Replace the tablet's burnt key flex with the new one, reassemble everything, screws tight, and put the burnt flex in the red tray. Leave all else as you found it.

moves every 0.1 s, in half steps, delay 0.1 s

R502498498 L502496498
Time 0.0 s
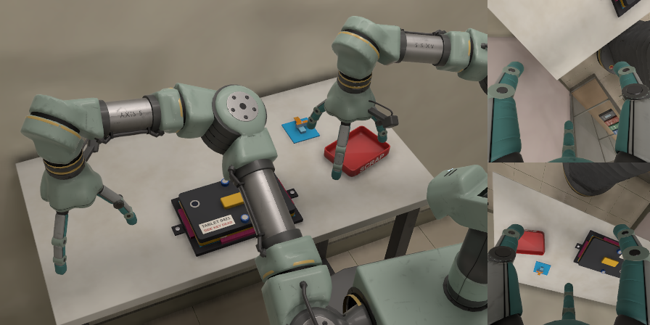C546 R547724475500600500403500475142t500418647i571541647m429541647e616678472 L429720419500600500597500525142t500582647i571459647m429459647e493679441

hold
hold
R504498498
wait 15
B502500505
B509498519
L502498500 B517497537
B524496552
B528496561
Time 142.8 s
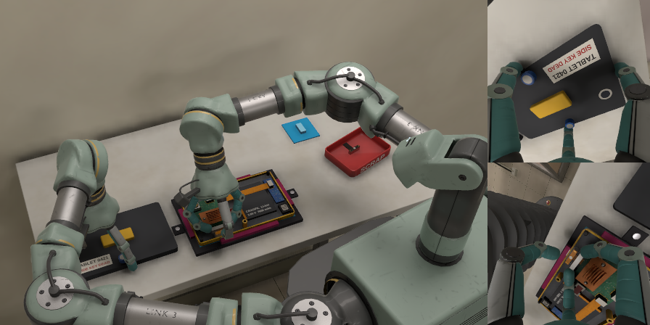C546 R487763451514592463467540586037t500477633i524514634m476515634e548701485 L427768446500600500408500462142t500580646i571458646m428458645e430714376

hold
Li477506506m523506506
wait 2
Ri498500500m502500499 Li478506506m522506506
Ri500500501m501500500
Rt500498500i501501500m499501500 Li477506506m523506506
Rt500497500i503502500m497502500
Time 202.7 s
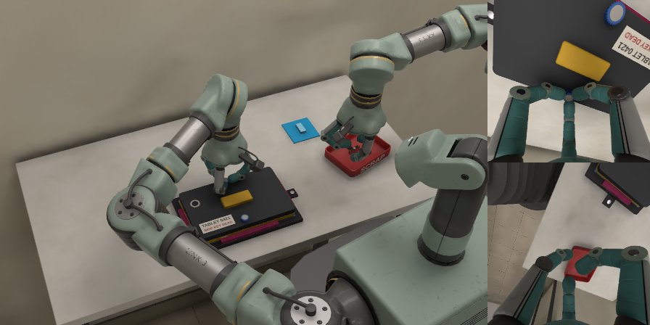C546 R555741484500600500462500592009t500500647i517509608m484510608e622676504 L488762482500600500459499409012t500514631i512493632m488494632e452720425

L500496498500630500500t500494497i490507493m510504494
L500496498500632500500t500493496i489507492m511505492
L500496498500632500500m512505492
L500496498500630498500i489508492
L500496498500630498500
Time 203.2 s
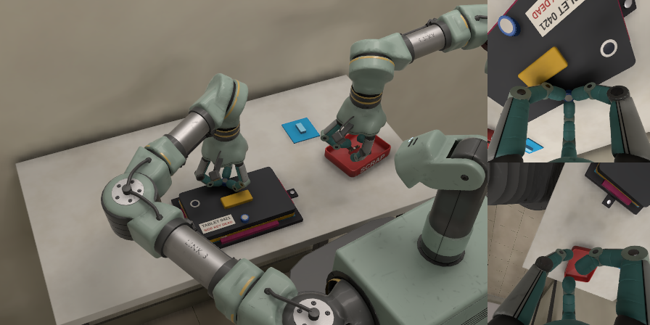C546 R555741484500600500462500592009t500500647i517509608m484510608e622676504 L488762482500600500400500499012t500514631i512493632m488494632e451711424

L500498498500630500500
L500498498502632500500
L500496498500632500500
L500496498500632500500
L502498498500630500500e502484500
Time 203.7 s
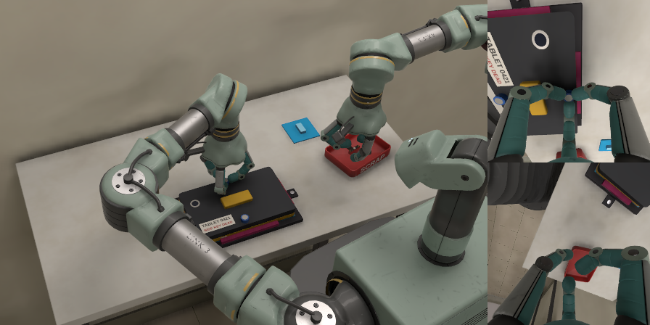C546 R555741484500600500462500592009t500500647i517509608m484510608e622676504 L488762482500600500449500586012t500514631i512493632m488494632e451704423

L502498498500630500500
L500498498500632500500
L500496498500632500500
L500496498500632500500
L502498498500630500500
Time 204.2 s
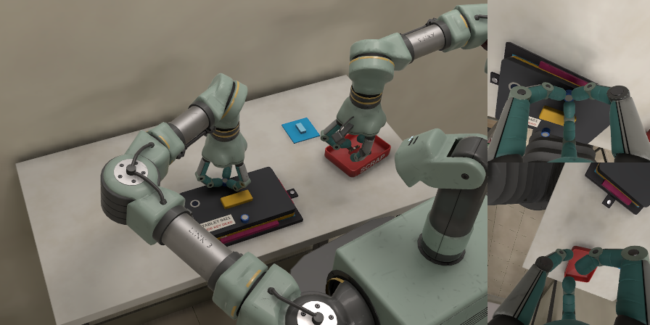C546 R555741484500600500462500592009t500500647i517509608m484510608e622676504 L488762482500600500539500592012t500514632i511493632m488494632e452699422

L502498498500630500500
L500498496500632500500
L500498496500632500500i489509491m513504491
L500496498500632500500
L500496498500630500500
